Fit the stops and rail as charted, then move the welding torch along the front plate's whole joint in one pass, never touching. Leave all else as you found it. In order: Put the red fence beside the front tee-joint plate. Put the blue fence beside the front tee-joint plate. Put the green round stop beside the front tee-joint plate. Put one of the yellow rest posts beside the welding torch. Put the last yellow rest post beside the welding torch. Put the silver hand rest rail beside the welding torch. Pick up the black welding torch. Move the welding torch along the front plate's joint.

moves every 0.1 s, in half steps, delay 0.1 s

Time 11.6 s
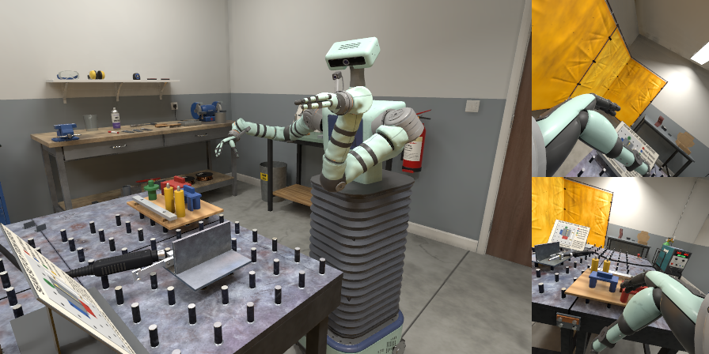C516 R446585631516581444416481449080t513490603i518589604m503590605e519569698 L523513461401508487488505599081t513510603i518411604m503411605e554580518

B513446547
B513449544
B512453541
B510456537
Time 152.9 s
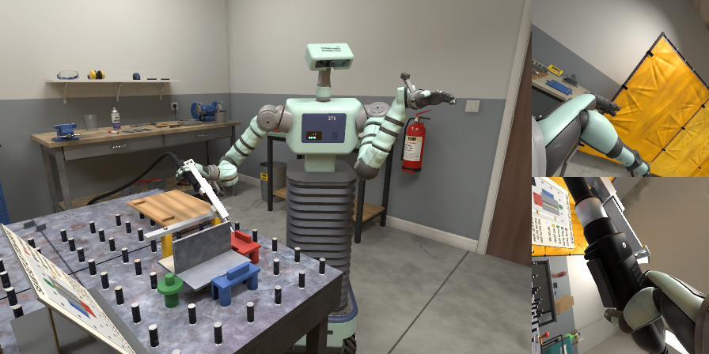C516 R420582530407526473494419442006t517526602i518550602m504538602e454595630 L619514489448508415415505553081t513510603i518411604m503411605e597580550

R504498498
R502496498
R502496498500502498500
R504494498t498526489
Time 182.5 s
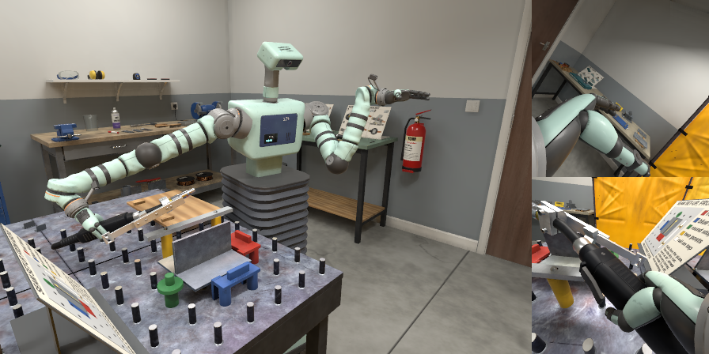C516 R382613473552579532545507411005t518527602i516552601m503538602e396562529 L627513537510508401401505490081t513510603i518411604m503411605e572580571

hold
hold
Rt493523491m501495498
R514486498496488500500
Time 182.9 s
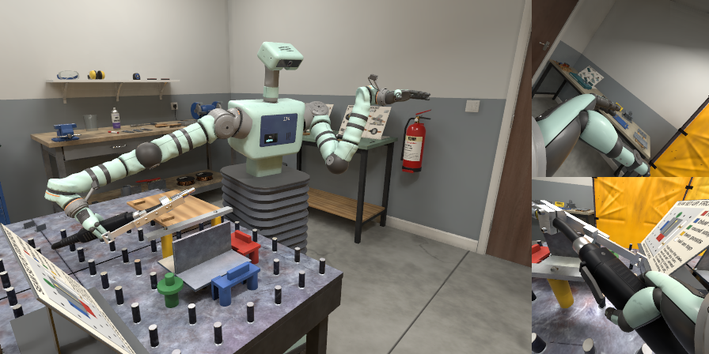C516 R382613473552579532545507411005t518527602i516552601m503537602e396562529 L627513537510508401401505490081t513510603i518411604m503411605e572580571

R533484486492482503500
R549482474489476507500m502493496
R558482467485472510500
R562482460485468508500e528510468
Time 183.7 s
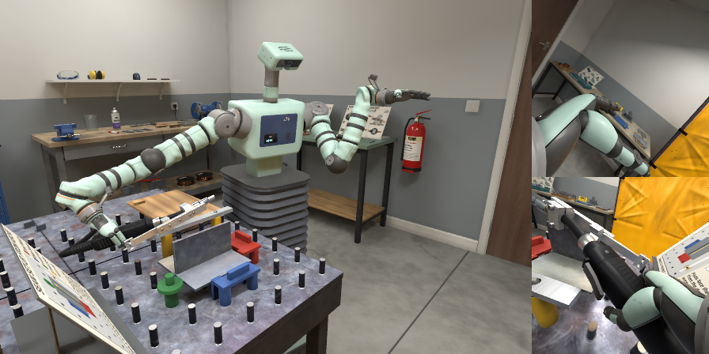C516 R400615458534589531564503423005t521527602i516552601m504536602e401567525 L627513537510508401401505490081t513510603i518411604m503411605e572580571

R517520472486478520500t496525490i501492499
R504522481488484518500
R499518490490486515500
R499510494493486513500
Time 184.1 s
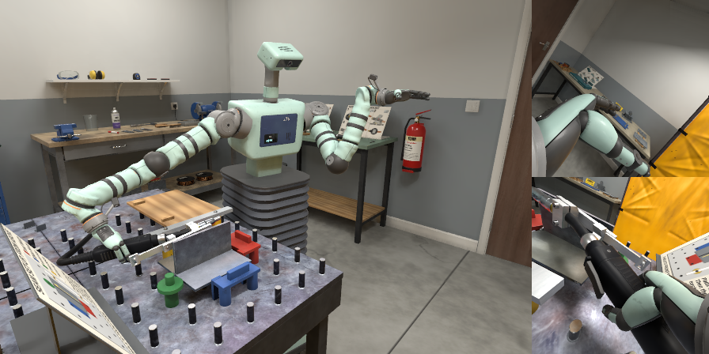C516 R400623454522594526566505425005t524527601i516554602m503535601e405569522 L627513537510508401401505490081t513510603i518411604m503411605e572580571

R503498496
hold
hold
hold
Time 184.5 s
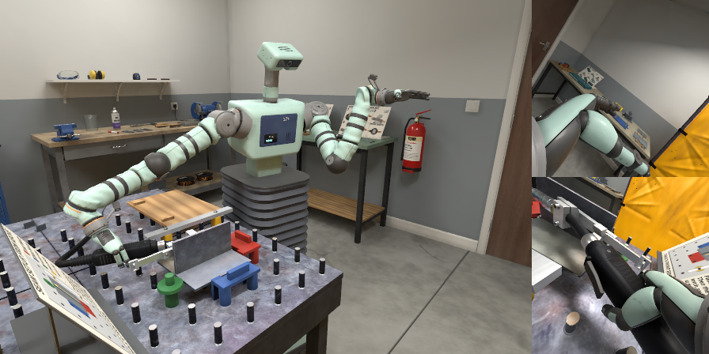C516 R399624453519595525566506425005t524527601i516554602m503535601e405569522 L627513537510508401401505490081t513510603i518411604m503411605e572580571

hold
hold
hold
hold
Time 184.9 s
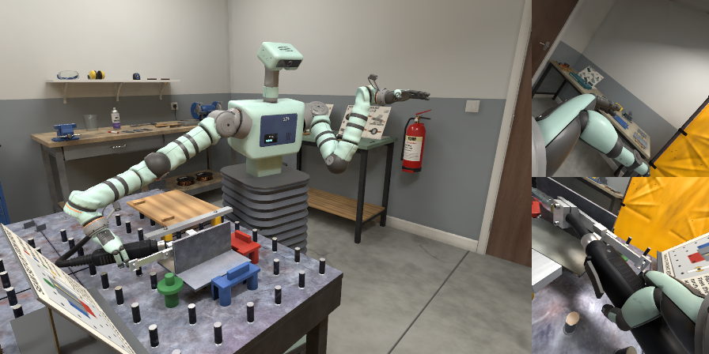C516 R399624453519595525566506425005t524527601i516554602m503535601e405569522 L627513537510508401401505490081t513510603i518411604m503411605e572580571

hold
hold
hold
hold
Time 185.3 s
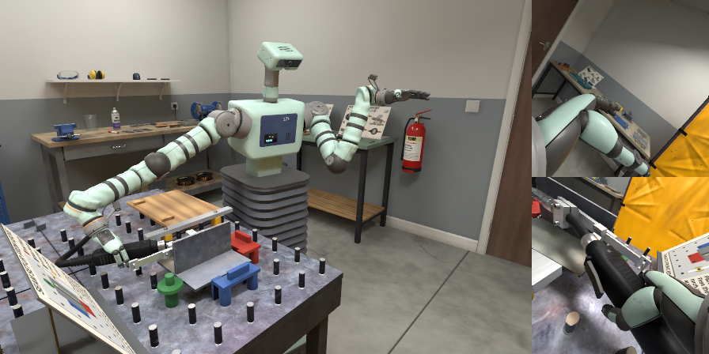C516 R399624453519595524566506425005t524527601i516554602m503535601e405569522 L627513537510508401401505490081t513510603i518411604m503411605e572580571

hold
R506490497498482504500
R504496498495476507500
R502504502495474509500
R501512506497476508500
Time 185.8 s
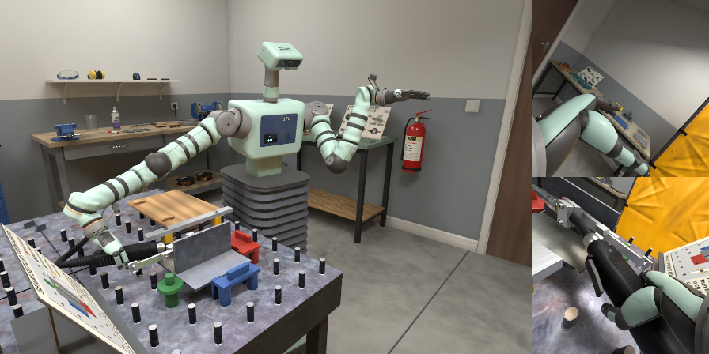C516 R398626453516596523569506428005t527527601i515554602m504535601e406569521 L627513537510508401401505490081t513510603i518411604m503411605e572580571

R501512508497482504500
R503508510498486502500
R505504511498488502500
R505504511
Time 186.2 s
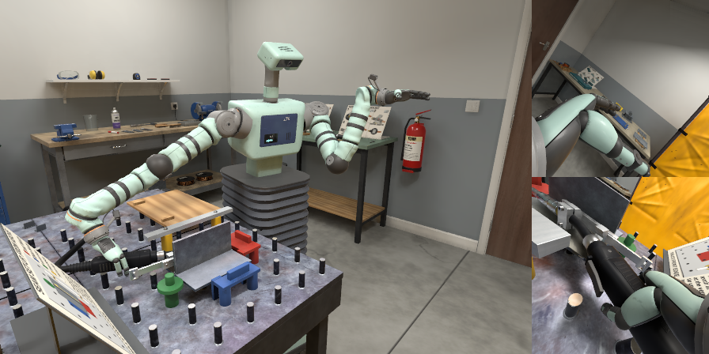C516 R397632453513597521569506428005t526527601i515554603m504535601e407571521 L627513537510508401401505490081t513510603i518411604m503411605e572580571

R505498509500488500500
hold
hold
hold
R505500505t498512497i501495499m501499499
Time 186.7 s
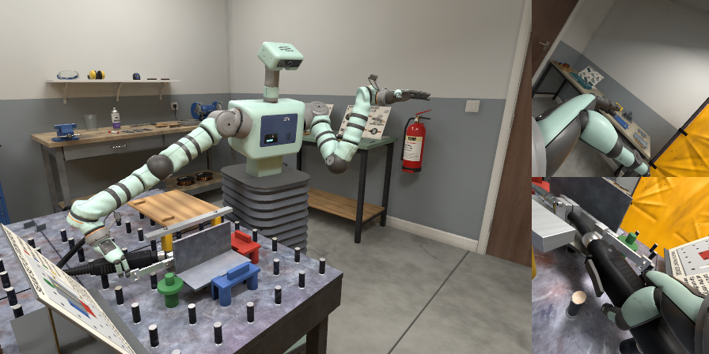C516 R397633454513597521569506428005t526527601i516554603m504535601e407571521 L627514537510508401401505490081t513510603i518411604m503411605e572580571

R505502505t499500500i500499500m500499500
R507498505t499499500i500501500m500501500
Rt497500500i500502500m499501500
Rt497501500i500502500m499503500
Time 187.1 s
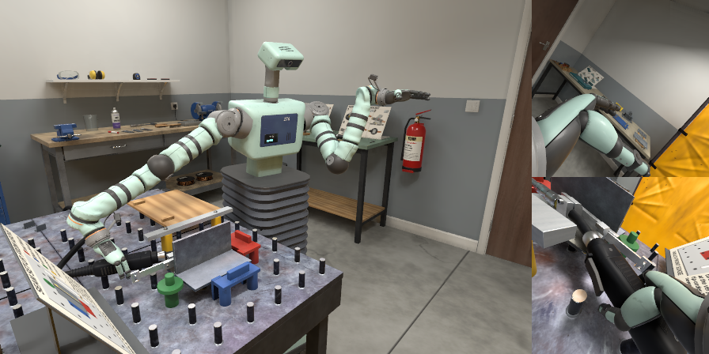C516 R397634454513597521571506429010t529523601i515556603m504535601e409570519 L627514537510508401401505490081t513510603i518411604m503411605e572580571

R503498506t497500500i500502500m499504500
Rt493493502i501511502m499512501
Rt486484503i501519502m497525503
Rt483477503i502525501m499528504
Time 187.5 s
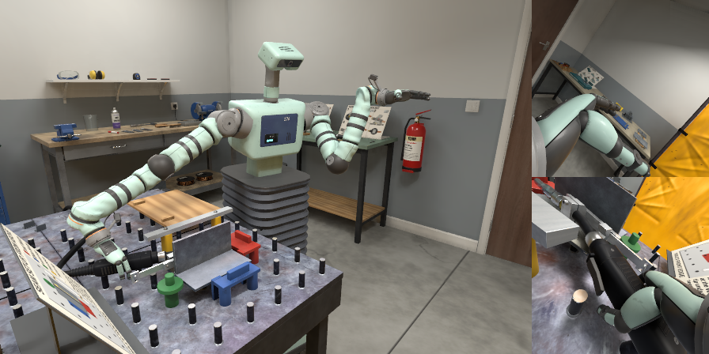C516 R397634454512597521572506431023t528518602i515564604m502543602e409570518 L627514537510508401401505490081t513510603i518411604m503411605e572580571

Rt483476500i504529496m500532503
Rt484478496i505523493m502522501
Rt486486496m502515500
Rt489494498i503504498
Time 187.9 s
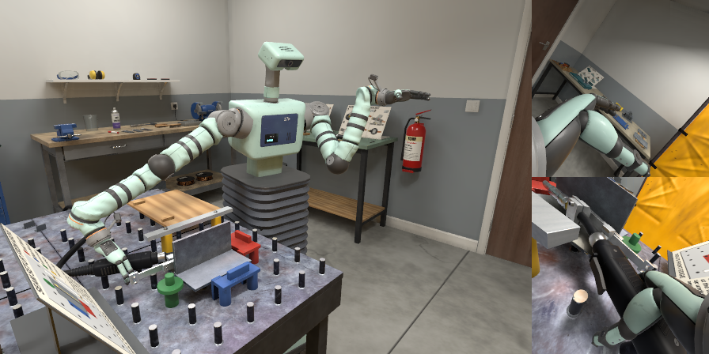C516 R397634454512597521572506431080t511489602i519597600m502577606e409570519 L627514537510508401401505490081t513510603i518411604m503411605e572580571

Rt494501500i501497502
Rt501508503i499487507m501500500
R500496504t506521506i497477507m501496500
R500478502t506535506i497471506m500491500
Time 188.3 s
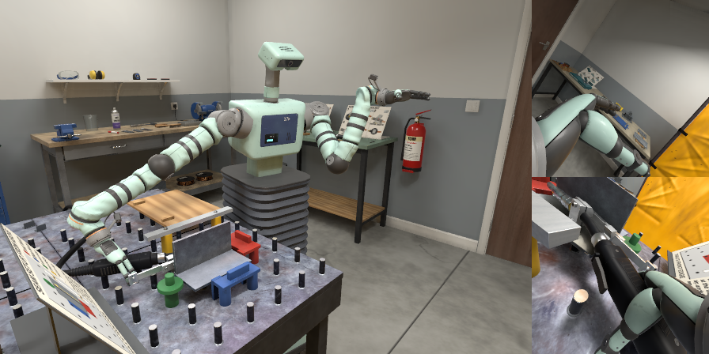C516 R397634454512597520572506431080t508485601i519595602m503581605e409570519 L627514537510508401401505490081t513510603i518411604m503411605e572580571

R500454502t503546502i499468503m500487499
R502432504t499530500i500482501m500492499
R507418507t496512497i501491499
R512402517t494499498i502495499m500502500
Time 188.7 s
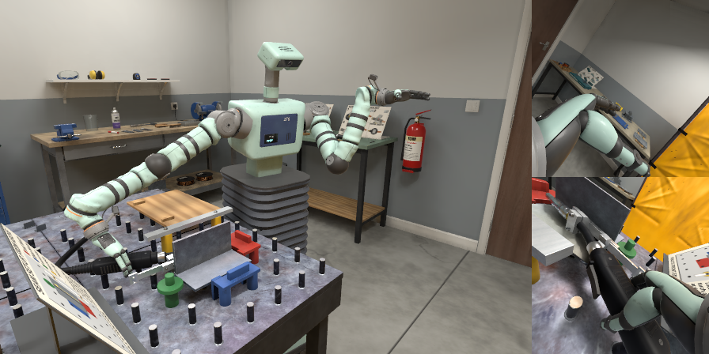C516 R397626454512597521572506431043t514515606i517572606m503570605e404570523 L627513537510508401401505490081t513510603i518411604m503411605e572580571

R518392530t492495499i503498500m500503501
R524394547t493496500i503500500m500504501
R530402561502496498500t496498500i502500500m500504500
R531420573t503494499i500505499m500505500
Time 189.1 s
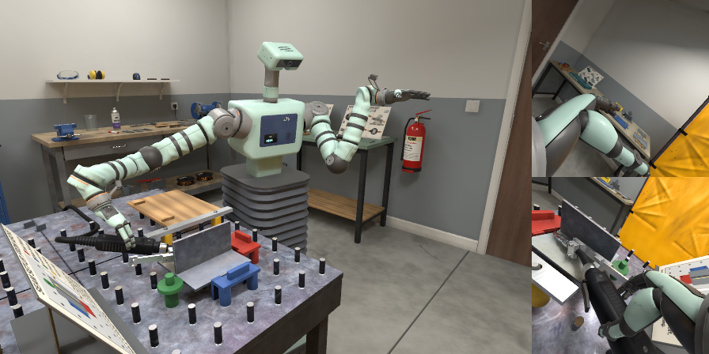C516 R401603461511597520572506431053t509507605i519572606m504573605e391563539 L627514537510508401401505490081t513510603i518411604m503411605e572580571

R532436581t504490499i499509500m500508500
R534446584i499508500
R534452583
R528462569
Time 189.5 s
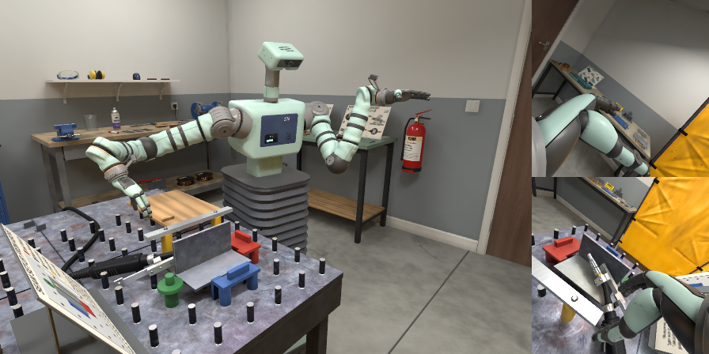C516 R407591476511597520573506432068t512499605i518580606m504580605e385560552 L627514537511508401401505490081t513510603i518411604m503411605e572580571

R522474550
R512486529
hold
hold
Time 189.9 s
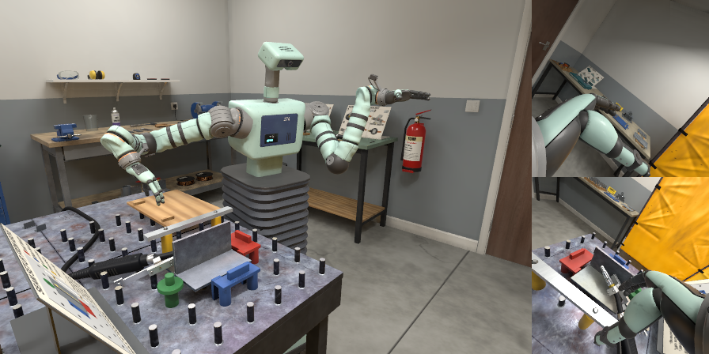C516 R412586486511597521573506432072t513497604i518582606m504581605e383558562 L627514537510508401401505490081t513510603i518411604m503411605e572580571

hold
hold
hold
hold
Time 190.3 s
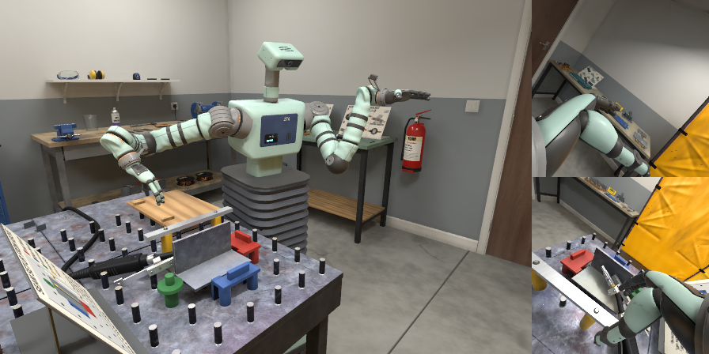C516 R412586486512597521573506432072t513497604i518582606m504581605e383558562 L627514537510508401401505490081t513510603i518411604m503411605e572580571

hold
R500496502
hold
hold
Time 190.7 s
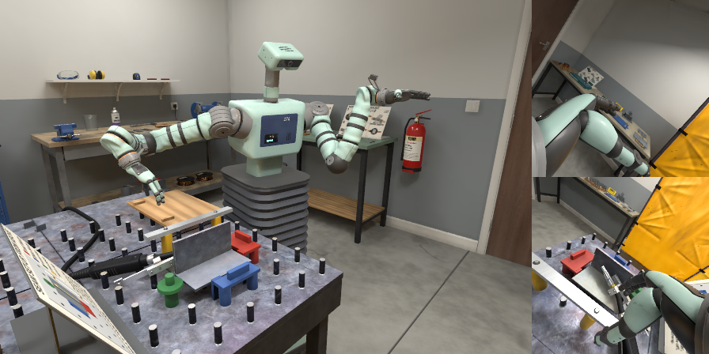C516 R412586486512597521573506432072t513497604i518582606m504581605e383558562 L627514537510508401401505490081t513510603i518411604m503411605e572580571

hold
hold
hold
hold
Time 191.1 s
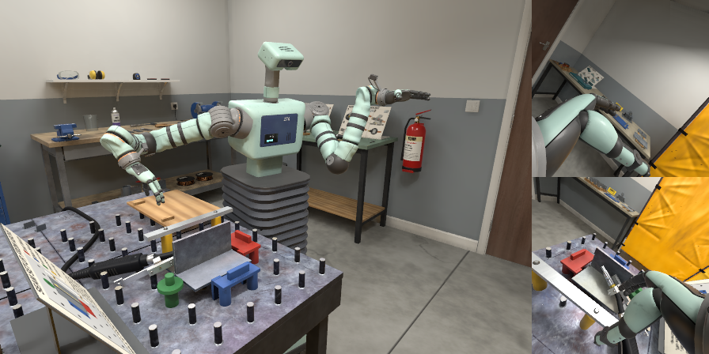C516 R412586486512597521573506432072t513497604i518582606m504581605e383558562 L627514537510508401401505490081t513510603i518411604m503411605e572580571

hold
hold
hold
hold
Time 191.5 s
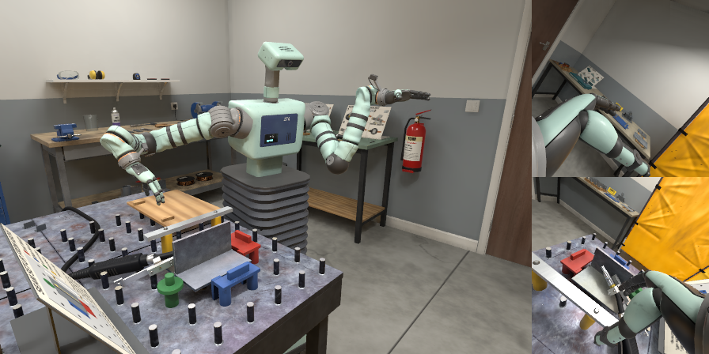C516 R412586486512597521573506432072t513497604i518582606m504581605e383558562 L627514537510508401401505490081t513510603i518411604m503411605e572580571

done
